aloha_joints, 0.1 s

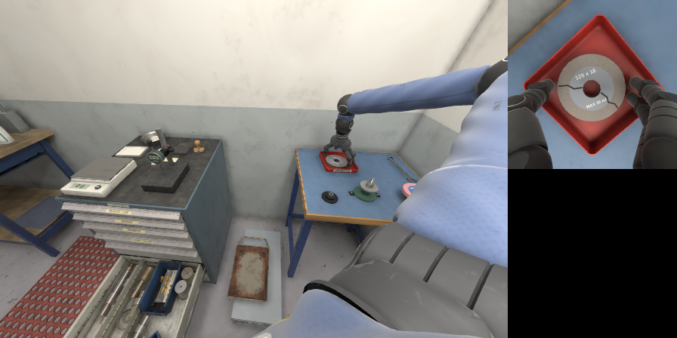R joints -22 108 -3 91 -64 -2 -92, 579 -920 36, 5 -31 -95, -99 -17 0, 128, tips 0 -77 177, 15 73 179, -15 74 178. Torso joints 651. Base. Head -32 38. Camera 127 -55 629, 67 -41 -63, -52 -85 0
[-0.379, 1.885, -0.052, 1.583, -1.110, -0.036, -1.611, 0.84, 0.000, -0.077, 0.177, 0.015, 0.073, 0.179, -0.015, 0.074, 0.178, 0.651, 0.000, 0.000, 0.000, -0.550, 0.671]

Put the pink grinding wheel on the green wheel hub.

[-0.336, 1.895, -0.069, 1.588, -1.132, -0.022, -1.614, 0.88, 0.000, -0.080, 0.177, 0.015, 0.078, 0.178, -0.015, 0.078, 0.178, 0.651, 0.000, 0.000, 0.000, -0.548, 0.671]
